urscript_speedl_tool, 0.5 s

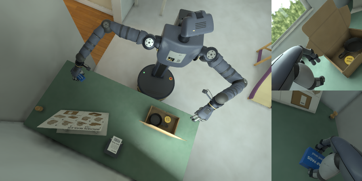R -440 1121 446, 0 100 0, -68 0 -73, 44, tips 15 15 125, 24 74 126, 6 74 125, -10 42 57, -22 42 52. L 484 960 95, -15 98 -15, 66 21 72, 39, tips 15 -20 124, 24 -74 125, 6 -74 125, -10 -41 66, -21 -40 59. Base. Camera 1981, 5 96 28, 100 -5 0

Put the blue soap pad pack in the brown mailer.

speedl(in_tool([0.000, 0.000, -0.024, 0.00, 0.00, 0.00]), a=5) # right
rq_move(177) # right
set_thumb([0.001, 0.002, 0.000]) # right
set_index([0.000, 0.000, 0.000]) # right
set_middle([0.000, 0.000, 0.000]) # right
set_ring([0.000, 0.000, 0.000]) # right
set_little([0.000, 0.000, 0.000]) # right
speedl(in_tool([0.000, 0.000, 0.000, 0.00, 0.00, 0.00]), a=5) # left
rq_move(150) # left
set_thumb([0.000, 0.000, 0.000]) # left
set_index([0.000, 0.000, 0.000]) # left
set_middle([0.000, 0.000, 0.000]) # left
set_ring([0.000, 0.000, 0.000]) # left
set_little([0.000, 0.000, 0.000]) # left
set_base([0.000, 0.000, 0.000])
